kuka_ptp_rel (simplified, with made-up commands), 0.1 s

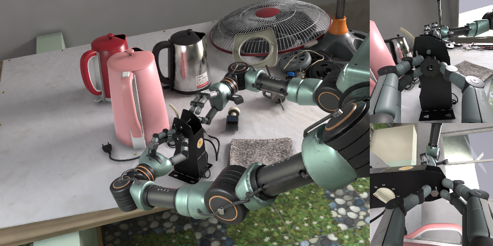R joints 30 8 59 -87 89 91, 591 -75 180, 9 99 -6, 4 6 100, 16, tips 0 -9 144, 12 27 147, -12 23 147. L joints 42 2 32 -88 93 153, 601 20 163, -2 -100 3, -98 1 -19, 24, tips 0 21 145, 12 -21 146, -12 -20 146. Torso joints 641. Camera -48 902 1004, 47 -66 -58, -85 -52 -9

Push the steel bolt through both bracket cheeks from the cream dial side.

R: PTP_REL {A1 0.24, A2 0.31, A3 3.92, A4 -4.64, A5 1.14, A6 3.13}
R: GRIP(45.8)
R: SET_index({index_x 0.0, index_y -1.9, index_z 0.0})
R: SET_middle({middle_x 0.0, middle_y -2.9, middle_z 0.0})
L: PTP_REL {A1 0.10, A2 0.43, A3 -0.36, A4 0.22, A5 0.38, A6 -0.25}
L: GRIP(9.6)
